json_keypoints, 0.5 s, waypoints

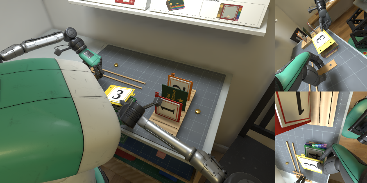R 356 221 92, 17 97 -18, 2 -19 -98, 0, tips 15 39 124, 16 53 126, 7 45 63, -10 43 56, -22 42 51. L 351 467 86, 0 0 -100, -42 91 0, 20, tips 15 -30 124, 24 -65 126, 6 -65 125, -10 -42 56, -22 -42 51. Base. Camera 142 -237 667, 38 59 -71, 81 -59 -6
{"right": {"points": [335.9, 104.9, 113.7, 356.1, 223.0, 101.6, 356.5, 219.3, 82.0], "thumb": [15.1, 38.8, 124.0], "index": [16.3, 53.4, 125.7], "middle": [6.6, 45.3, 62.8], "ring": [-10.2, 42.7, 56.1], "little": [-22.3, 42.1, 51.0]}, "left": {"points": [351.8, 467.6, 206.1, 343.1, 485.1, 86.0, 359.8, 449.2, 86.1], "thumb": [15.1, -30.1, 124.0], "index": [23.6, -64.6, 125.6], "middle": [6.3, -64.7, 124.6], "ring": [-9.9, -42.2, 56.1], "little": [-22.0, -42.0, 50.9]}, "base": [0.0, 0.0, 0.000]}

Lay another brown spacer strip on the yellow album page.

{"right": {"points": [335.6, 104.3, 94.8, 355.9, 222.3, 82.6, 356.2, 218.5, 63.0], "thumb": [17.6, 51.7, 119.2], "index": [18.4, 40.1, 120.6], "middle": [6.6, 44.5, 63.4], "ring": [-10.6, 42.1, 55.9], "little": [-21.9, 42.2, 51.0]}, "left": {"points": [351.2, 466.4, 206.2, 346.0, 478.4, 86.2, 356.8, 455.7, 86.2], "thumb": [16.0, -41.5, 121.4], "index": [22.7, -58.0, 123.9], "middle": [5.6, -60.3, 123.2], "ring": [-10.0, -42.4, 56.0], "little": [-21.4, -41.3, 51.5]}, "base": [-0.4, 0.4, 0.000]}
